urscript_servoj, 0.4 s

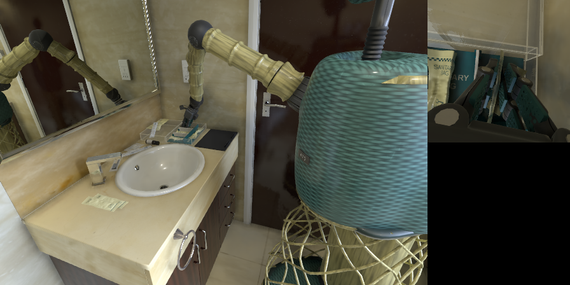R joints 126 33 -51 95 -79 26 -104, 513 -926 42, 34 -37 -87, -64 -77 8, 14. Torso joints 636. Base. Camera 573 552 634, -15 -88 -45, -98 19 -4
servoj([2.1934, 0.5772, -0.8869, 1.6541, -1.3742, 0.4454, -1.8099])
rq_move(223)
set_torso([0.636])
set_base([0.000, 0.000, 0.0000])

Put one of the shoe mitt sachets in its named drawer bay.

servoj([2.2312, 0.5534, -0.9151, 1.6697, -1.4326, 0.4487, -1.7566])
set_base([0.000, 0.000, -0.0001])
